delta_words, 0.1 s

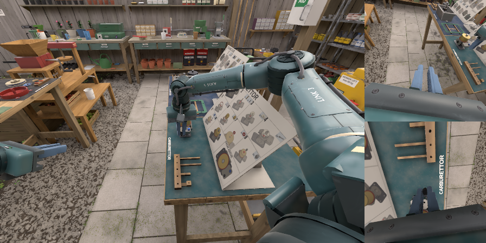R -4 423 478, -1 100 0, -98 -1 -21, 11. L -355 319 289, 22 57 79, 96 0 -27, 12. Base. Camera 511, 0 61 79, 100 0 0

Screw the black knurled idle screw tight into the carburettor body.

R right 3 up 6 away 47 tipaway 1 ccw 18 tipright 1 close 11 L right 0 B500500500
